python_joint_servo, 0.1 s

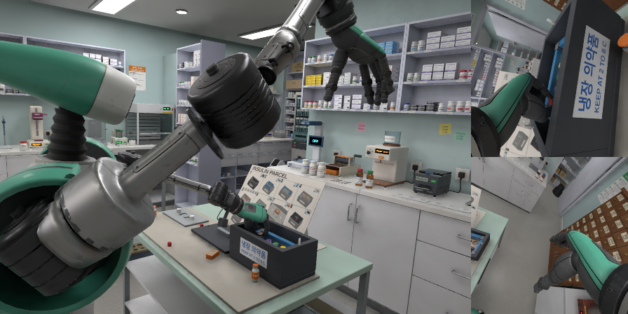R joints 135 16 -81 44 -95 99 -152, 569 -135 556, -1 0 -100, 100 0 -1, 96, tips 15 -12 123, 21 106 124, 4 106 125, -13 107 122, -28 104 102. L joints 81 66 -90 108 31 -44 30, 593 279 97, 40 33 -85, -84 51 -20, 5, tips 16 -33 124, 16 -60 125, 7 -45 63, -10 -43 56, -22 -42 51. Torso joints 283. Base. Camera 96 -665 523, 38 91 -15, 93 -38 4
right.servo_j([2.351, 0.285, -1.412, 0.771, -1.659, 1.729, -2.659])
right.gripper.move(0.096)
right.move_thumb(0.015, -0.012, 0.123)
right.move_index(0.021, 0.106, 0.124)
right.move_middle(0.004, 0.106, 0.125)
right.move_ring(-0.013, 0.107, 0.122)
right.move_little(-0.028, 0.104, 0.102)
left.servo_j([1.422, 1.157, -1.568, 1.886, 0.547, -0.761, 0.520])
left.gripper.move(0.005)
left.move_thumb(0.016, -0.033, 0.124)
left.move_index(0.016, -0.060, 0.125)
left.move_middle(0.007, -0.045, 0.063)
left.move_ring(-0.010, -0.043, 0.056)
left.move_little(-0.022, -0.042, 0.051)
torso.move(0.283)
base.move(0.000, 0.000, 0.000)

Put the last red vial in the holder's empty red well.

left.servo_j([1.418, 1.158, -1.568, 1.892, 0.540, -0.763, 0.526])
left.gripper.move(0.000)
left.move_thumb(0.017, -0.044, 0.120)
left.move_index(0.017, -0.049, 0.121)
